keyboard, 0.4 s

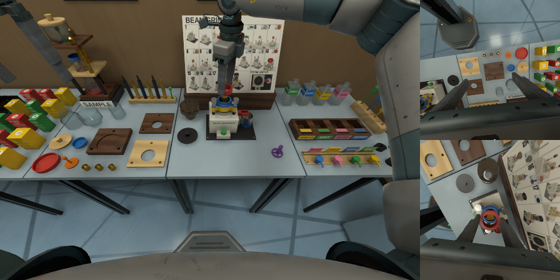R 59 338 518, -1 100 0, 49 0 87, 57. L -411 193 342, 0 100 0, -100 0 -1, 128. Base. Camera 544, 0 79 61, 100 0 0

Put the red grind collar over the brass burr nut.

R> d1 f20 w1 l1 x4
